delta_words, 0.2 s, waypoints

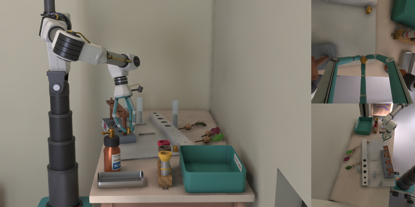R -116 593 1957, 17 96 -21, -29 -15 -95, 18, tips 0 -14 199, 14 8 199, -14 9 199. Base. Camera 705, 0 24 97, 100 0 0

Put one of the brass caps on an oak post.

R left 2 up 40 away 51 tipaway 1 ccw 1 close 15t500512496i485490494m515491494 B500500500
